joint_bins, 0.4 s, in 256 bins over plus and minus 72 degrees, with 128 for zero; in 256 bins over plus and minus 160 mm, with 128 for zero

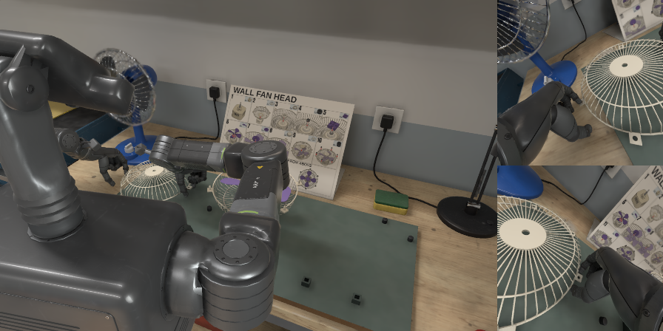R joints 85 1 -99 73 49 -79 93, 552 60 38, 0 -1 -100, 98 -22 0, 16, tips 15 25 124, 15 68 125, 6 43 75, -10 40 66, -22 39 59. L joints 92 56 -113 79 106 -28 5, 577 315 32, -2 -24 -97, -97 22 -4, 32, tips 15 -14 124, 15 -79 125, 6 -44 75, -10 -40 66, -22 -39 59. Torso joints 346. Base. Camera -286 -301 714, 82 17 -55, 20 -98 -1

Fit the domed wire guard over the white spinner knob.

128 128 128 128 128 128 128 30 128 131 128 128 124 128 128 128 128 128 128 128 128 128 128 127 128 128 128 128 128 127 86 128 128 128 128 128 128 128 128 128 128 128 128 128 128 128 128 128 128 128
